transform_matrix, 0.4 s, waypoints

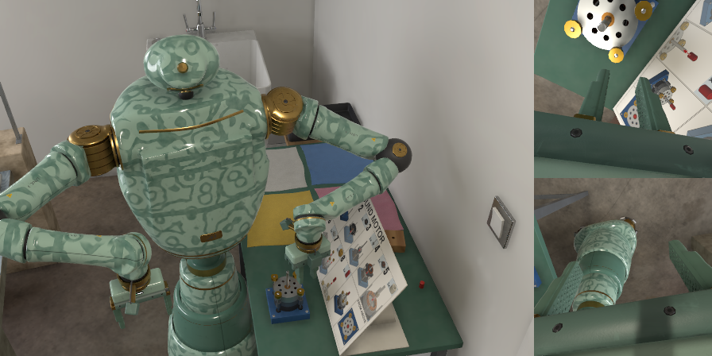R 354 -208 275, 0 1 -100, 1 -100 -1, 98. L 283 220 164, 0 -1 -100, -15 99 -1, 31. Base. Camera 1215 -180 1335, -74 23 -63, 32 95 -2
right matrix: 1.000 0.011 -0.003 0.354 0.011 -1.000 0.008 -0.208 -0.003 -0.008 -1.000 0.275; gripper: 0.098
left matrix: -0.989 -0.147 -0.002 0.283 -0.147 0.989 -0.014 0.220 0.004 -0.014 -1.000 0.164; gripper: 0.031
base: 0.000 0.000 0.000

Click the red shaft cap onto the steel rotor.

left matrix: -0.752 -0.659 0.000 0.290 -0.659 0.752 -0.013 0.243 0.009 -0.010 -1.000 0.203
